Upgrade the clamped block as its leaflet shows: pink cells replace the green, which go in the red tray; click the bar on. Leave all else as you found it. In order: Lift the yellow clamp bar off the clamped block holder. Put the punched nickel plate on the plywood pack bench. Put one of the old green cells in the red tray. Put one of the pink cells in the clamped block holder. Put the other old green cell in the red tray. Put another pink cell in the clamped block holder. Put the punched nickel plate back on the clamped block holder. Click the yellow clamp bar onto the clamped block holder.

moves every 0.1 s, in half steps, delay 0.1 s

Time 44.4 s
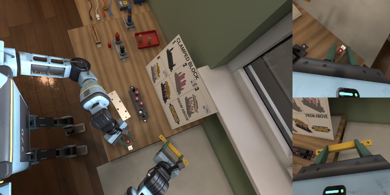C572 R552694245555566551568501426079e460662172 L498708256553572456436500423032e433691345

L500528500
L499516498
hold
hold
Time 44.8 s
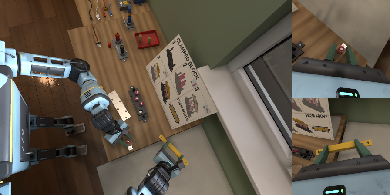C572 R552694245555566551568501426079e460662172 L498713256553572456436499423032e432693346

L500500500500500500468
hold
hold
hold
hold
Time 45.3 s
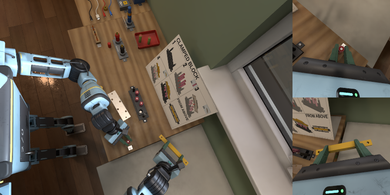C572 R552694245555566551568501426079e460662172 L498713256553572456436499423017e432693346

hold
L500480500
L500460503500502500500
L498446517500504500500
L496448537500510500500
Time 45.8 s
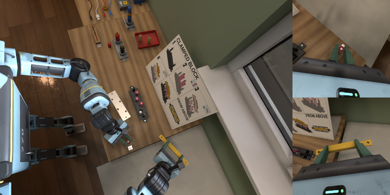C572 R552694245555566551568501426079e460662172 L498709257553572455436499423017e433691346

L496464565500518500500
L500484588500524500500
L515494597500526500500
L532496596500528500500
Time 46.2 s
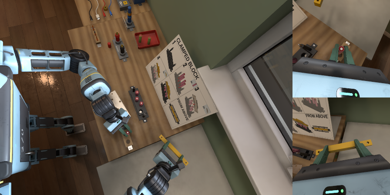C572 R552694245555566551568501426079e460662172 L497701269547572449427500432017e431687358

L548496587500528500500
L559496578500524500500
L564500569500522500500
L561506559502520499500
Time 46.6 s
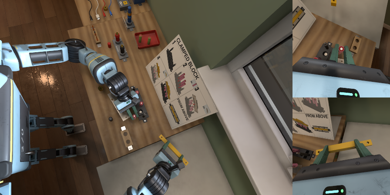C572 R552694245555566551568501426079e460662172 L506700289536572441415500447017e429682368

L538518534
L513528513
L501522502500500500500
L500508500
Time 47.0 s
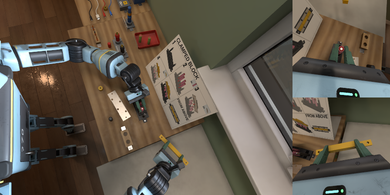C572 R552694245555566551568501426079e460662172 L515703297531572438410500455017e431681367

hold
hold
hold
L498504501
L497510503
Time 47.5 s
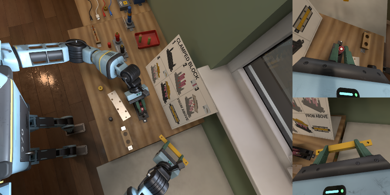C572 R552694245555566551568501426079e460662172 L515704297531572438410500456017e431681366

L497512503
L498510501
L499510498
L500512500
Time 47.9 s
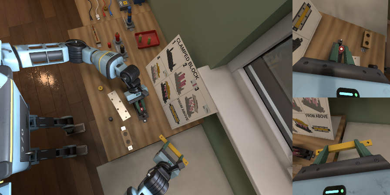C572 R552694245555566551568501426079e460662172 L514706297531572438410500456017e430682367

L499512498
L499510498
L499510498
L499512498
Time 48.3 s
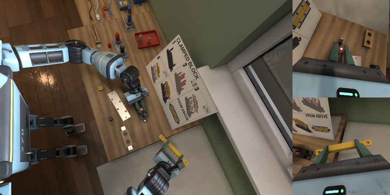C572 R552694245555566551568501426079e460662172 L514709297531572438411500455017e430683367

L499512498
L499512498
L499510498
hold
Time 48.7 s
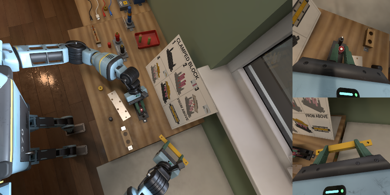C572 R552694245555566551568501426079e460662172 L514711297531572438411500455017e429684366

hold
L500500500500500500500
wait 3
L500500500500500500512
hold
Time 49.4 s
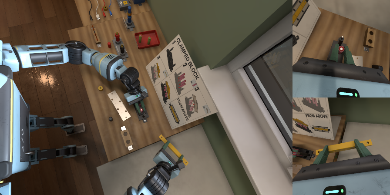C572 R552694245555566551568501426079e460662172 L514712297531572438411501455017e429684366

hold
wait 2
L500490500
L500474500500500500514
L489462512497498500500
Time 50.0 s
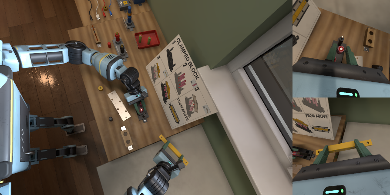C572 R552694245555566551568501426079e460662172 L514711297531572438411500455029e429684367

L469464528497496500521
L443476541497494500500
L423490542496492498509
L412498538496494498500
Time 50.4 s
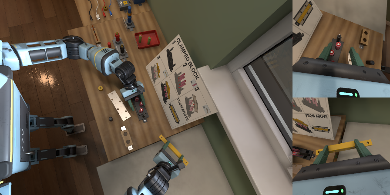C572 R552694245555566551568501426079e460662172 L508704302533571438412500453055e425683375

L408500529497496500505
L414508521497496500500
L426524514497496500500
L451532504
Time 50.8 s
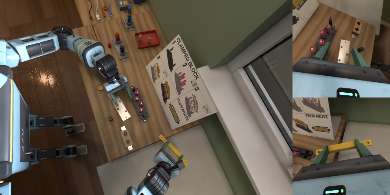C572 R552694245555566551568501426079e460662172 L489704309538569438414501449070e409687389

L479534496
L498526494
hold
hold
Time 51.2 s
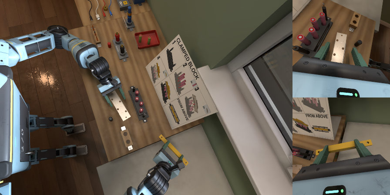C572 R552694245555566551568501426079e460662172 L482711309538569438415500448070e403690392

hold
hold
L500504500
L502520496
L502540493500500500496
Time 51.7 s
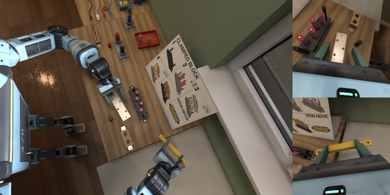C572 R552694245555566551568501426079e460662172 L482711309538569438415500448070e403690391

L502548493
L503548495
L502542496501500502500
L500532497
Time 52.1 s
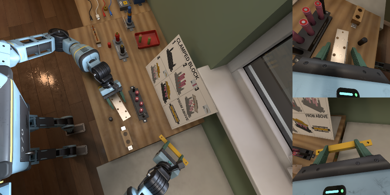C572 R552694245555566551568501426079e460662172 L483721308538569438415500448066e402694389

L500518500500500500500
hold
hold
L500498500500500500460
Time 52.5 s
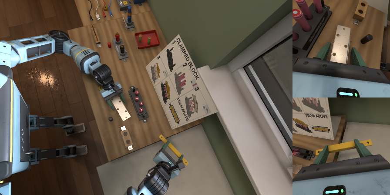C572 R552694245555566551568501426079e460662172 L483725308537569438415500448066e402695388

L500500500500500500460
L500500500500500500460
L500500500500500500460
L500500500500500500490
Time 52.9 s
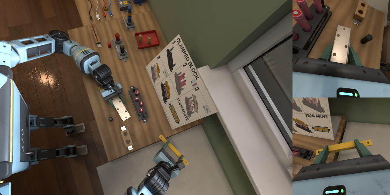C572 R552694245555566551568501426079e460662172 L483725308537569438415500448049e402695388

L500500500500500500490
L500500500500500500490
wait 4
L500480500
L500454500
L503424500
L508410501500504500500
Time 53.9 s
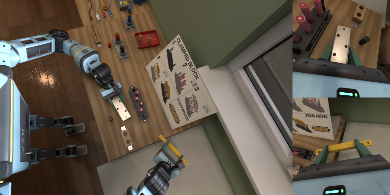C572 R552694245555566551568501426079e460662172 L483720308538569438415500448049e403694389

L535418502500514500500
L565438501500522500500
L589454505500520500500
L597468508500514500500
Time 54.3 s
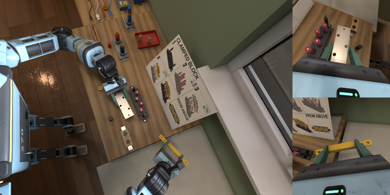C572 R552694245555566551568501426079e460662172 L490704308532569435410500456049e412686387

L590478509500510500500
L573486507502506499500
L542504504500502497500
L514522501
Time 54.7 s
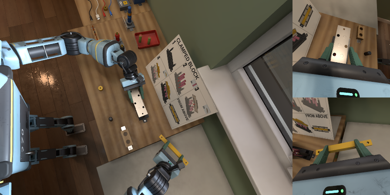C572 R552694245555566551568501426079e460662172 L509698309525569432406499465049e426680376

L501522502500500500500
hold
hold
hold
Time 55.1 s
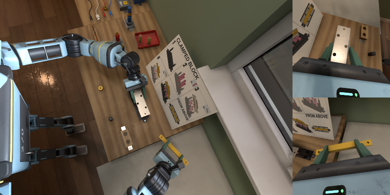C572 R552694245555566551568501426079e460662172 L511701310525569432406500465049e427680374

L499506498
L499512498
L500516500
L500516500
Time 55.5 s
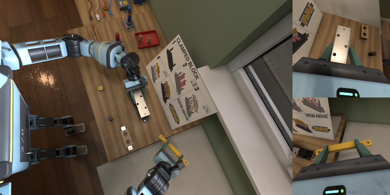C572 R552694245555566551568501426079e460662172 L511703309525569432406500465049e427681374

L500518500
L500520500
L500510500
hold
